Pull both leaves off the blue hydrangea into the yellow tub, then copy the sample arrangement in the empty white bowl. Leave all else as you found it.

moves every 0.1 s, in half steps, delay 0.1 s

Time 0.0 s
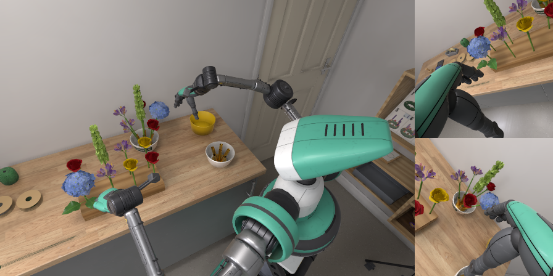C543 R486669465501600500423500564096t515488623i521606624m504606625r487607622l472604602e581650477 L443685355499600501577501436096t515512623i521394624m504394625r487393622l472396602e501690287

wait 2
Li501500500r500511501l500502501
Li502500500m501500500r500542494l502524507
Lm502500500r502564467l506554496
Li502500500r503552448l507561468
Lr502524456l504538454
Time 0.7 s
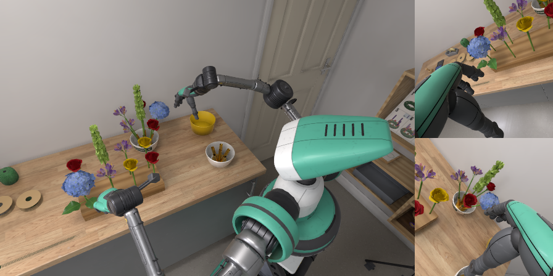C543 R486669465501600500423500564096t515488623i521606624m504606625r487607622l472604602e581650477 L443685355499600501577501436096t515512623i523395624m505394625r488436614l474422609e501690287

Ll502512463
Lr500500495l500500483
Li500502501r500499495l501500494
R513494502 Lt500494501i500509501m500506500
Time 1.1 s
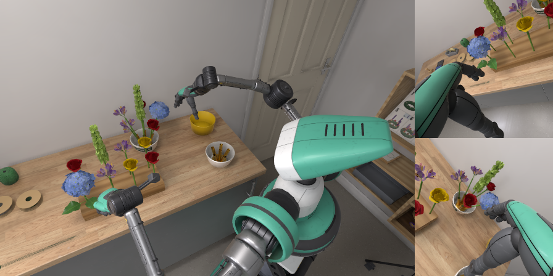C543 R486669465501600500423500564096t515488623i521606624m504606625r487607622l472604602e581650477 L443685355499600501577501436096t515512623i524395624m506394625r490460570l478461562e501690287

R532486502 Lt500489501i500514501m500512500
R557474504 Lt500489501i500512500m500512500r500500499
R574468504 Lt500487500i500510499m500512500
R589462507 Lt500487500i500511500m500512500
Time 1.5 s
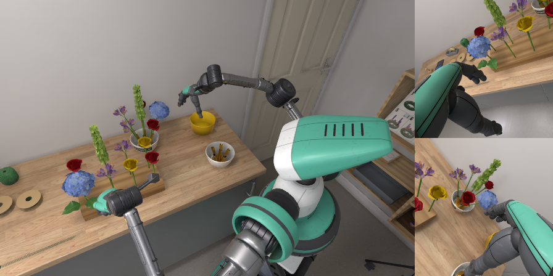C543 R492666465500600500423500564096t515488623i521606624m504606625r487607622l472604602e585649480 L443685355499600501577501436081t515502624i524408626m506404625r490460566l479461559e501690287

R595458508 Lt500487500i500512500m500512500
R591462508 Lt500487500i500513500m500512500
R580466506 Lt500489500i500511500m500512500
R563472503 Lt500490500i500505500m500507500
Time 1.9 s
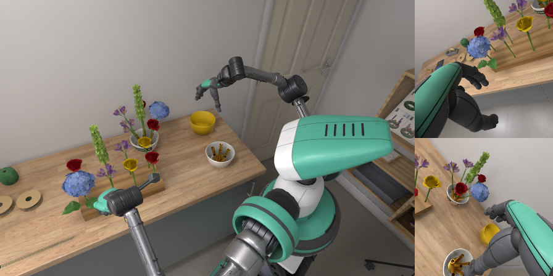C543 R511658467500600500423500564096t515488623i521606624m504606625r487607622l472604602e599647486 L443685355499600501577501436052t515487624i524422625m506419625r490460566l479461559e501690287

R547478502 Lt500498500i500503500m500505500
R528486502 Lt500498500m500503500
R513494502 Lt500498500i500503500
Lt501488498i499506499m500506498r500500497l500499498
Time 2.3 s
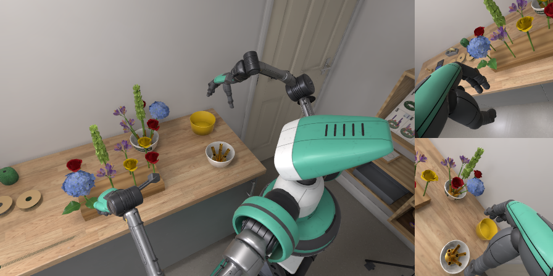C543 R521654468500600500423500564096t515488623i521606624m504606625r487607622l472604602e606647488 L443685355499600501577501436037t515480624i524428625m506427625r490460566l479461559e501690287

Lt500498500i500501500m500501500r500500499l500499500
Lt500501500i500498500r500500501l500500501
Lr500500501 B500501495
B500504482
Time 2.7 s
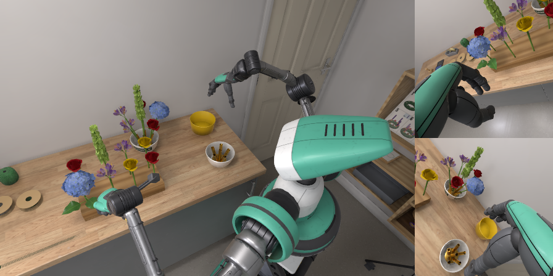C543 R522654468501600500423500564096t515488623i521606624m504606625r487607622l472604602e606647488 L443685355499600501577501436030t515475624i524431625m506430625r490460565l479461559e501690287

B499507465
B499510449
B499513438
B500515432
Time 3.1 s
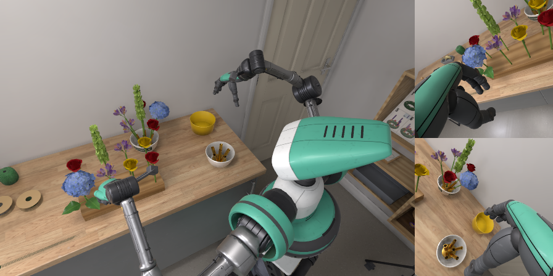C543 R528654472501600500429501570096t515488623i521606624m504606625r487607622l472604602e614647484 L440685367499600501571501429033t515477624i524429625m506429625r490460566l479461560e492690293

R498500499 B500515431
B500513435
B499511445
B499508459
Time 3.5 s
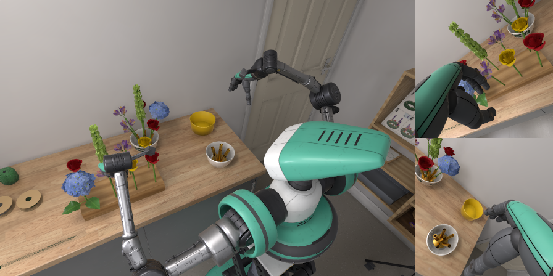C543 R543654477501600500444500583096t515488623i521606624m504606625r487607622l472604602e630647473 L436685391500600501556501417033t515477624i524429625m506429625r490460566l479461560e473690309

B500505476
hold
hold
hold
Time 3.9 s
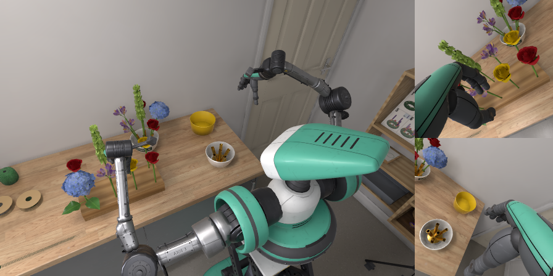C543 R550654479501600500451500587096t515488623i521606624m504606625r487607622l472604602e636647467 L436685402500600501549501413033t515477624i524429625m506429625r490460566l479461560e466690317

hold
hold
L486516488507498504500
L472534477513498509500
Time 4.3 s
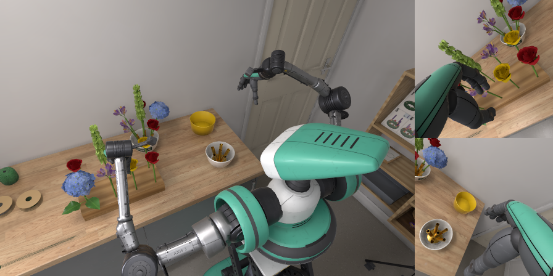C543 R550654479501600500450501587096t515488623i521606624m504606625r487607622l472604602e636647468 L436685402499600501549501413033t515477624i524429625m506429625r490460566l479461560e466690317

L460550466520496513500
L454558460525496517500
L447568453528496519500
L445574449529496522500
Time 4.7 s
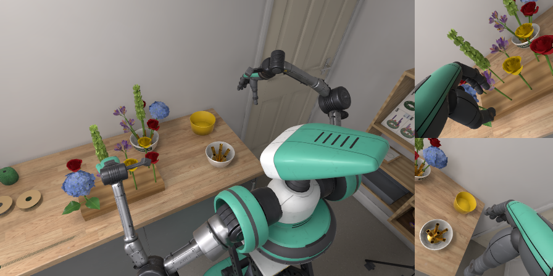C543 R550654479501600500450501587096t515488623i521606624m504606625r487607622l472604602e636647467 L427696395489598517550520416034t515477624i524429625m506429625r490460566l479461560e473710316

L442578447531494523500
L440578450531494523500e589590504
L437580453531494523500
L438578456532494521500
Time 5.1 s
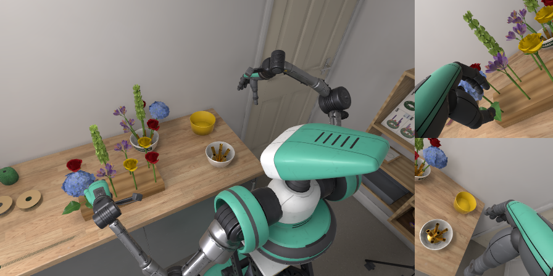C543 R550654479501600500450501587096t515488623i521606624m504606625r487607622l472604602e636647467 L414711386472589537547546425034t515477624i524429625m506429625r490460566l479461560e490733317

L440578460533494522500
L442576464532492524500
L443574470532492524500
L447570475532492524500
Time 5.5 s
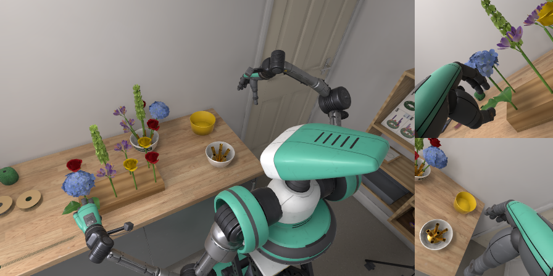C543 R550654479501600500450500587096t515488623i521606624m504606625r487607622l472604602e636647467 L401726378457572554541569441034t515477624i524429625m506429625r490460566l479461560e503744324

L450566478531492523500
L452562485531492523500
L457552496527492521500
L463540504522494517500
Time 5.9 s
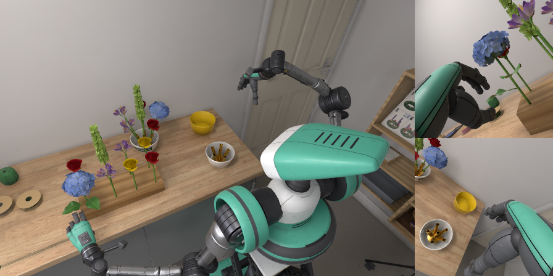C543 R550654479501600500450500587096t515488623i521606624m504606625r487607622l472604602e636647467 L390739374444550566532586461034t515477624i524429625m506429625r490460566l479461560e505748336

L471526512517494514500
L476516515512496511500
L486508510
hold
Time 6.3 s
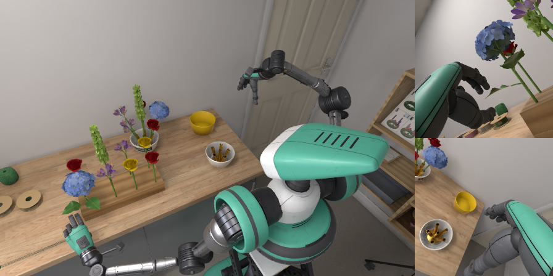C543 R550654479501600500450500587096t515488623i521606624m504606625r487607622l472604602e636647467 L383744376438538569525593472034t515477624i524429625m506429625r490460566l479461560e500747345

hold
hold
hold
L487496516501500498500
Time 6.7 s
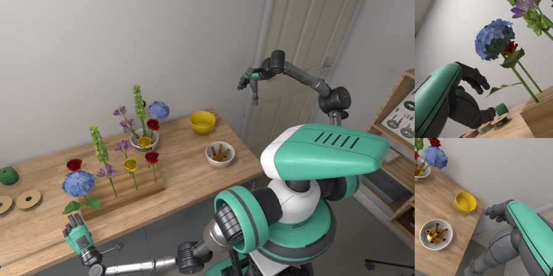C543 R550654479501600500450500587096t515488623i521606624m504606625r487607622l472604602e636647467 L383743376438538568525593472034t515477624i524429625m506429625r490460566l479461560e499747346

L473492533503498499500
L465492542
L465494542t500497500i500502500m500503500
L468496537t500495500i500504500m500505500
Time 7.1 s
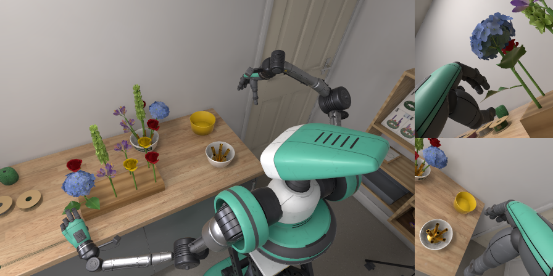C543 R550654479501600500450500587096t515488623i521606624m504606625r487607622l472604602e636647467 L378742382437537568526593473033t515477624i524429625m506429625r490460566l479461560e495745349

L474496528i500504500
L487498516t500496500i500504500m501503500
L495498504i500501500l500500499
Lt500499500i500501500m500501500l501500500
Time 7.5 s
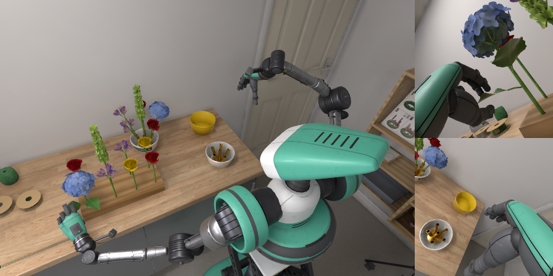C543 R550654479501600500450500587096t515488623i521606624m504606625r487607622l472604602e636647467 L373742387437537568526593473023t515472624i524434625m506434625r490460566l479461560e490742352

Lt500498500i500501500m500502500
Lt500493498i500504499m500504498r500500498l500500499
Lt500496500i500504500m500505500r500500501l499500500
Li500504500m500504500r500500501l500500501
Lt500499501i500503501m500503501r500500501l501500501
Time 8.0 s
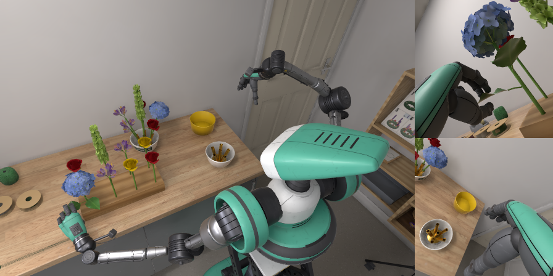C543 R550654479501600500450500587096t515488623i521606624m504606625r487607622l472604602e636647467 L373742387437537568526593473015t515467623i524437625m506438624r490460565l478461559e490742352

Lt500498500i500504500m500505500l501500500
Lt500496500i500505500m500505500
Li500500499m500499500
Lt500497501i500499500m500498500
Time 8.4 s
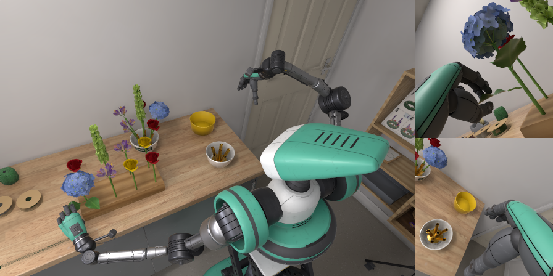C543 R550654479501600500450500587096t515488623i521606624m504606625r487607622l472604602e636647467 L373742387437537568526593473009t515465624i524440626m507442626r490460566l479461560e490742352

Lt500496500
Lt500496500
Lt499494500
Lt500498499i500503499m500502499
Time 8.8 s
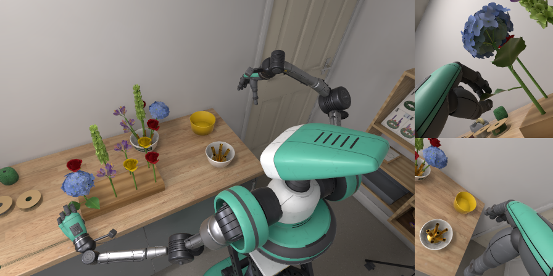C543 R550654479501600500450501587096t515488623i521606624m504606625r487607622l472604602e636647467 L373742387437537568526593473007t516461624i524439626m507440626r490460566l479461560e490742352

Lt500494497i499505498m499505498r500500498l500500498
Lt501490495i499507498m499507497r500500497l500500497
L493500493t501492497r500500497l501500497
L488500485t501495498i499504499m500503499r500500497l501499497
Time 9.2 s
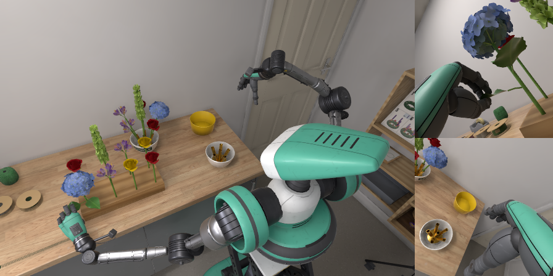C543 R550654479501600500450500587096t515488623i521606624m504606625r487607622l472604602e636647467 L373742387437537568526593473000t515457623i523441625m506443625r490460564l479461558e490742352

L483498479t500495498r500500497
L482498473t498493497r500500497l500500498
L484500477502500501500t499495498i500503499r500500497l500500498
L486500481l500500498
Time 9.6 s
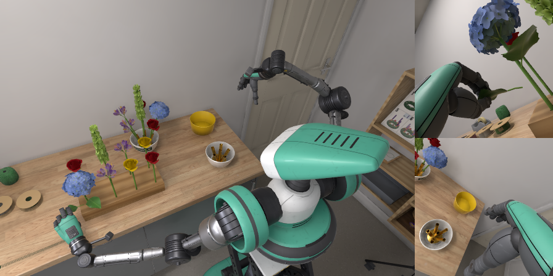C543 R550654479501600500450501587096t515488623i521606624m504606625r487607622l472604602e636647468 L370742383437537568526593473000t516456623i523442625m506443624r490460561l479460555e487739350

L492498490r500499497l500499498
Ll500499498
hold
hold
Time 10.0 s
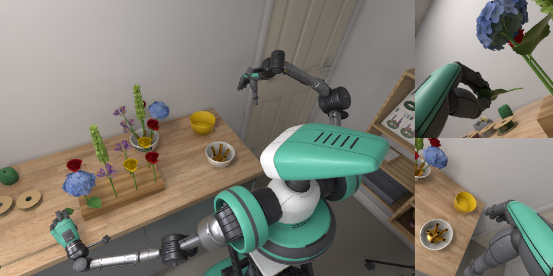C543 R550654479501600500450500587096t515488623i521606624m504606625r487607622l472604602e636647467 L368742380437537568525593474000t516456623i524442625m506443625r490459558l479460552e484737349

L505486482496498495500t499496499r500499499l500499499
L510468463494496491500
L525446452489494488500
L538430451487494487500r499499499
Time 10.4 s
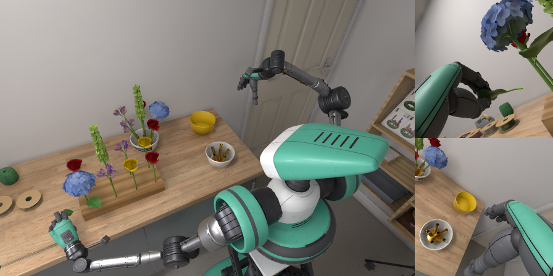C543 R550654479501600500450501587096t515488623i521606624m504606625r487607622l472604602e636647467 L369739377437540567528592472000t516456623i524442625m506443625r490459557l478458551e487739346

L549414451487494487500
L554406454487494487500
L557400461486492486500t498494498i499504499m500503499r500499500
L557400468486492486500t499493497m500504498
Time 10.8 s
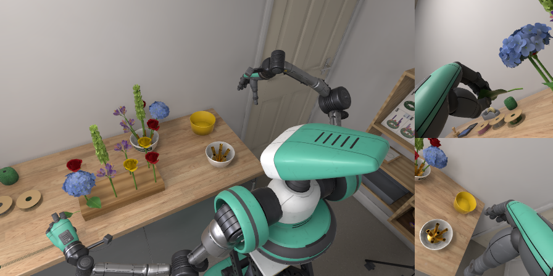C543 R550654479501600500450501587096t515488623i521606624m504606625r487607622l472604602e636647467 L379723367439552560538586465000t516456623i524442625m506443625r490458556l478458551e496744334

L558400474488490485500t499492497i499505499m500505498
L557402480489488483500t499491496i499505498
L552410487491488482500
L545422489492488483500i499505498m500505498
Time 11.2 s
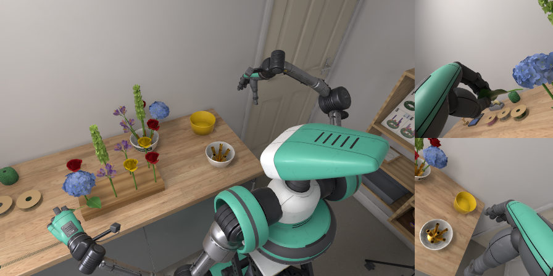C543 R550654479501600500450501587096t515488623i521606624m504606625r487607622l472604602e636647467 L392703362441563550549578461000t515456623i523442625m506443625r490457556l478458551e499741321

L534442492496492488500
L524458492498494492500
L512478496t499494498i500504499
L504492498t498496499i500503499m500503499
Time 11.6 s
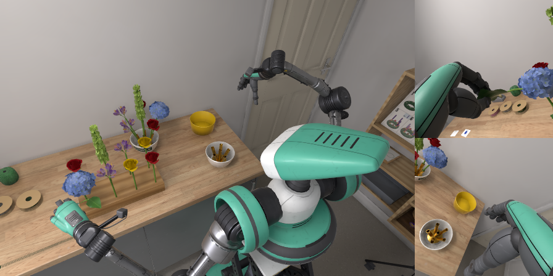C543 R550654479501600500450501587096t515488623i521606624m504606625r487607622l472604602e636647467 L400691360444570544559571461000t515456623i523442625m506443625r490457556l478458551e496736316

hold
hold
Lt499494498m499504498
B500495494
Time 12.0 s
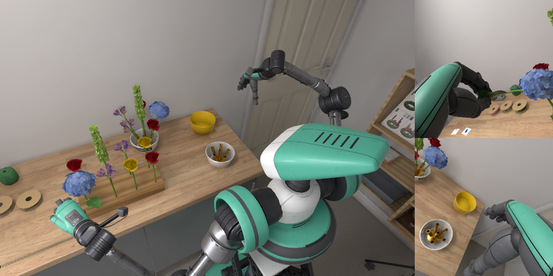C543 R550654479501600500450500587096t515488623i521606624m504606625r487607622l472604602e636647467 L400690359444570544559571462000t515457623i524443625m507443625r490457556l478458551e495736316

B500486484
B500475473
B500465463
B500456453
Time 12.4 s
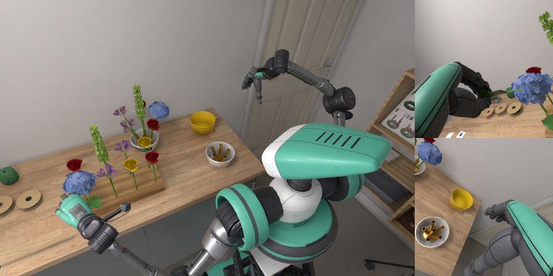C543 R557654481501600500454500589096t515488623i521606624m504606625r487607622l472604602e644647468 L403691368447571546558571459000t515456623i524443625m506443625r490457556l478458551e498736322

B499449445
B498445439
B498442435
B498440433
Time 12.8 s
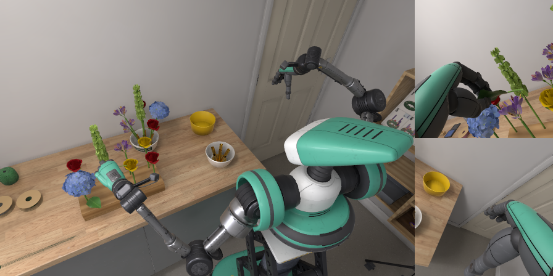C543 R594654495501600499468501595096t515488623i521606624m504606625r487607622l472604602e676647466 L424690406454571554551571451000t515456623i524443625m506443625r490457556l478458551e509736344

B498440434
B498443437
B499447442
B499453449
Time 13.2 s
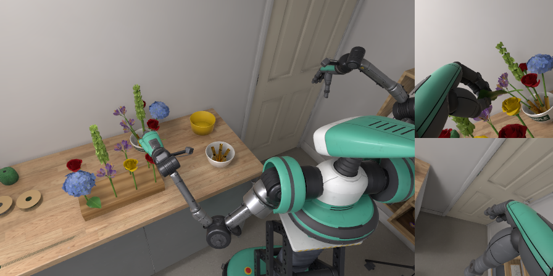C543 R639654501500600499487501599096t515488623i521606624m504606625r487607622l472604602e714647458 L456690446465571561540571442000t515456623i524443625m506443625r490457556l478458551e527736369

B500461457
B500471467
B500480478
B500490489
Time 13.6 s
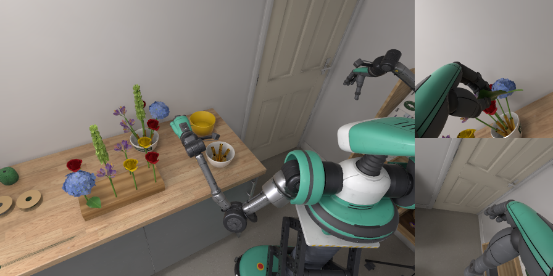C543 R671654500500600500499500600096t515488623i521606624m504606625r487607622l472604602e739647448 L482689469472570566532571437000t515456623i524443625m506443625r490457556l478458551e542736384

hold
hold
hold
hold
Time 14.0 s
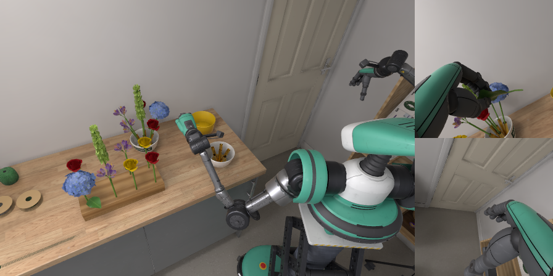C543 R674654499500600500501500600096t515488623i521606624m504606625r487607622l472604602e743647446 L485690472474570566531571437000t515456623i524443625m506443625r490457556l478458551e545736386

hold
L511510517497498501500
L512528537496496499500
L511542560494496498500
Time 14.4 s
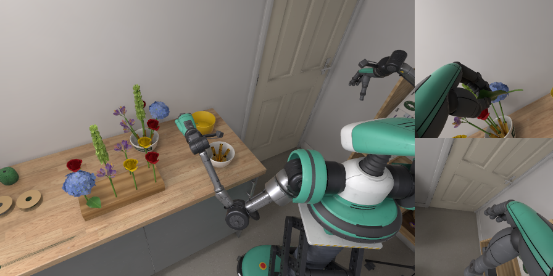C543 R675654499500600500501500600096t515488623i521606624m504606625r487607622l472604602e743647446 L485691473474571566532570436000t515456623i524443625m506443625r490457556l478458551e545736386

L514548577494496498500
L518554589494494498500
L523558595494494498500t499493498i499504499m500505498
L524558600492494497500t499492497i499505499
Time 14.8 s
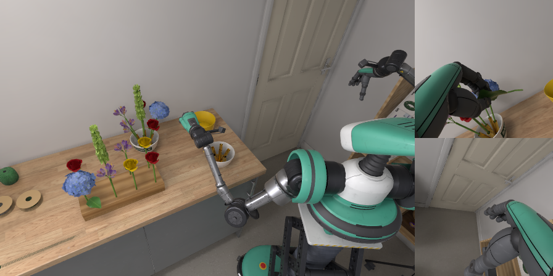C543 R674654499501600500501500600096t515488623i521606624m504606625r487607622l472604602e743647446 L488701488473574561535567434000t515456623i524443625m506443625r490457556l478458551e545737390

L524556600491494496500t499490496m500506497
L523556602489494495500i499505498
L523556602489494495500i499506498m500507497
L523554602489494495500
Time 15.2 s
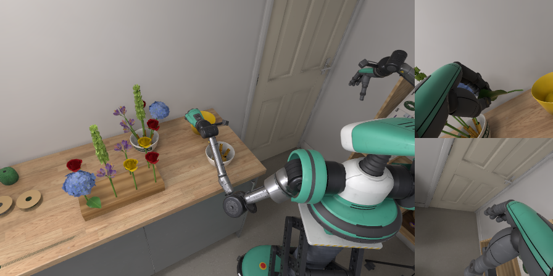C543 R674654499500600500501500600096t515488623i521606624m504606625r487607622l472604602e743647446 L493713509473579555539561431000t515456623i524443625m506444625r490457556l478458551e544736400

L525554603487494494500
L527552604487494494500
L529552604486494493500
L529552604485492490500
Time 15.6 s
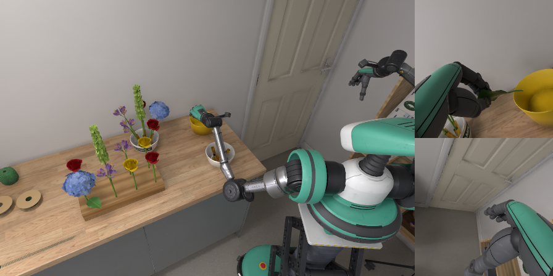C543 R674654499501600500501500600096t515488623i521606624m504606625r487607622l472604602e743647446 L497725530474585546545553428000t515456623i524443625m506444625r490457556l478458551e545733417

L529552601485492490500
L525550589487494494500
L521546574489496495500
L513540552491496496500
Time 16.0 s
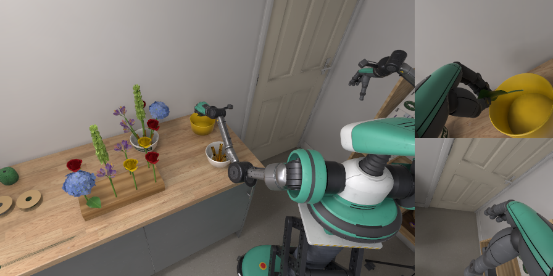C543 R674654500501600500501500600096t515488623i521606624m504606625r487607622l472604602e743647446 L502736549477591535551542425000t515456623i524443625m506444625r490457556l478458551e551727436

L507532533
L503520514498500499500
Lt499492497i499504498m499505497
L500498500t499494498i499503499m500504498
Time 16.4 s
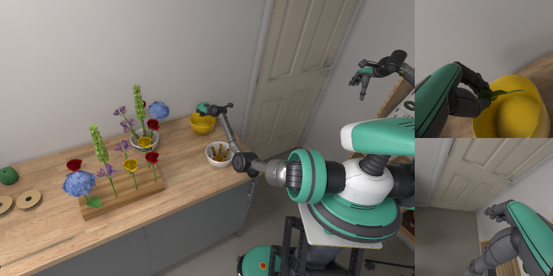C543 R674654499500600500501500600096t515488623i521606624m504606625r487607622l472604602e743647446 L503743557478593530553538424000t515456623i524443625m506444625r490457556l478458551e555722445

hold
L500502500
L500518500
L497538501
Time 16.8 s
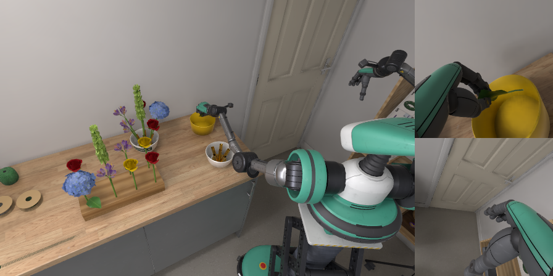C543 R674654499500600500501500600096t515488623i521606624m504606625r487607622l472604602e743647446 L503743557478593531553538424000t515457623i523443625m507444625r490457556l478458551e555722445

L497552501
L497554501
L500548500
L500538500t499495498i500503499m499503499
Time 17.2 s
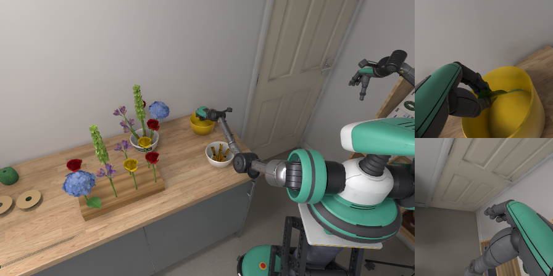C543 R674654499500600499501500600096t515488623i521606624m504606625r487607622l472604602e743647446 L503752557478593531553538424000t515457624i523443625m507444625r490457556l478458551e556723444

L500522500t500498500i500501500m500501500
Lt500501500i500499500m500499500
Lt500501500i500498500
Lt500502500i500498500m500498500
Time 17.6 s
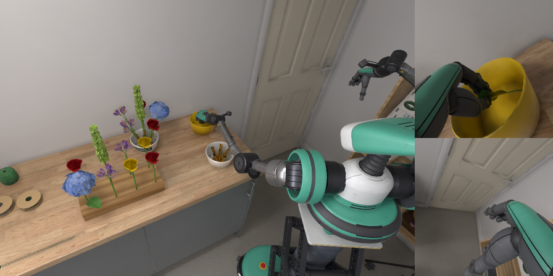C543 R674654499500600499501501600096t515488623i521606624m504606625r487607622l472604602e743647446 L503758558478593531553538424000t515457624i524442626m507443625r490457556l478458551e557723445

Lt500503500i500497500m500498500
Lt500508500i500495500m500494500r500501501l500501501
Lt500510500i500495500m500494500r500502504
Lt500509500i500497500m500496500l501502505
